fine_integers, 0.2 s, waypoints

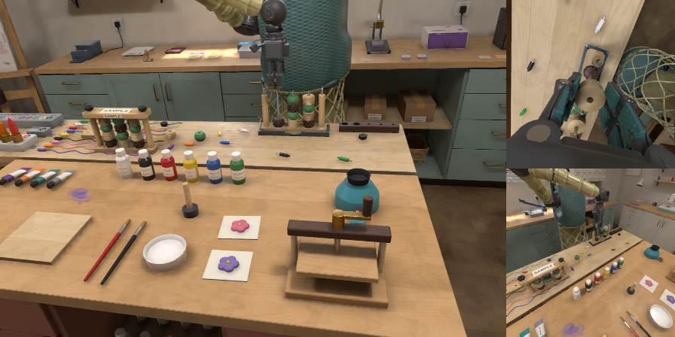R 536 121 1036, 0 0 -100, -96 -27 0, 40. Base. Camera 1735 662 1467, -75 -42 -51, -44 89 -7
53647,12087,103575,24988,-18990,39,4007,0,0,0

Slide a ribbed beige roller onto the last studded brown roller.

53726,12102,102417,25006,-18972,44,3031,-3,0,-2
